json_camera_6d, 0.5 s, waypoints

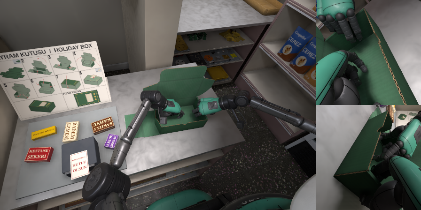R 205 43 801, -17 23 96, -98 10 -19, 6, tips 15 34 124, 23 56 124, 6 53 124, -10 42 52, -22 41 51. L 66 71 789, -6 58 81, -95 22 -23, 43, tips 16 -7 118, 15 -86 119, 7 -44 74, -10 -40 66, -22 -39 60. Base. Camera 696, 5 -58 -81
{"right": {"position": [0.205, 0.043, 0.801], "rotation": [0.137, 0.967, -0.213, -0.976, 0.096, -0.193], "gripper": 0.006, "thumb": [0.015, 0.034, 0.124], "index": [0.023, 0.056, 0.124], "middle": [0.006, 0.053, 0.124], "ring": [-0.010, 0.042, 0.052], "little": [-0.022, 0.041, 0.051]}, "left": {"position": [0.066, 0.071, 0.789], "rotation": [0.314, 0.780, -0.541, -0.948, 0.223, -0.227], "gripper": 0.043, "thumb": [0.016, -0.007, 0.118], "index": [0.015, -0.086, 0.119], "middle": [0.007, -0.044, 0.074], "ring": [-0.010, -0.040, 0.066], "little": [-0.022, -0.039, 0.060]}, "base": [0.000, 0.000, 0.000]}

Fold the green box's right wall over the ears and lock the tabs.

{"right": {"position": [0.205, 0.042, 0.802], "rotation": [0.138, 0.967, -0.214, -0.977, 0.098, -0.189], "gripper": 0.000, "thumb": [0.019, 0.062, 0.111], "index": [0.021, 0.045, 0.119], "middle": [0.006, 0.042, 0.117], "ring": [-0.010, 0.042, 0.057], "little": [-0.021, 0.041, 0.052]}, "left": {"position": [0.066, 0.069, 0.792], "rotation": [0.314, 0.778, -0.544, -0.948, 0.223, -0.228], "gripper": 0.042, "thumb": [0.015, -0.007, 0.119], "index": [0.015, -0.086, 0.119], "middle": [0.007, -0.044, 0.074], "ring": [-0.010, -0.040, 0.066], "little": [-0.021, -0.039, 0.059]}, "base": [0.000, 0.000, 0.000]}
